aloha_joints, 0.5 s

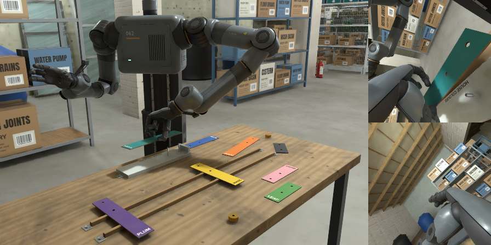R joints -33 13 3 132 -130 -6 -140, 473 -230 364, 86 51 6, 45 -82 36, 96, tips 17 -13 122, 29 106 123, 6 107 125, -18 107 121. L joints 45 80 -101 130 -19 1 15, 340 76 98, 48 -28 -83, 40 91 -7, 27, tips 18 -17 108, 27 -76 109, 6 -45 64, -14 -43 57. Torso joints 800. Base. Camera 1510 457 525, -94 -20 -28, -21 98 -2
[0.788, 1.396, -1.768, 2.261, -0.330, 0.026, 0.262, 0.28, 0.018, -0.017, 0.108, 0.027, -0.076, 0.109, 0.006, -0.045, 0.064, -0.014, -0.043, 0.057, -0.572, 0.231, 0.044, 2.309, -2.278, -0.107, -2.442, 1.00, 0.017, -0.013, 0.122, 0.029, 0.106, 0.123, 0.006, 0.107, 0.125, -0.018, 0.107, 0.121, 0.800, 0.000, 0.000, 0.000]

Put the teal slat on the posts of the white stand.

[0.878, 1.337, -1.841, 2.182, -0.333, 0.115, 0.250, 0.12, 0.020, -0.032, 0.104, 0.026, -0.061, 0.103, 0.006, -0.045, 0.063, -0.013, -0.043, 0.057, -0.570, 0.235, 0.046, 2.306, -2.276, -0.108, -2.439, 1.00, 0.017, -0.013, 0.122, 0.029, 0.106, 0.124, 0.006, 0.107, 0.125, -0.018, 0.107, 0.121, 0.800, 0.000, 0.000, 0.000]
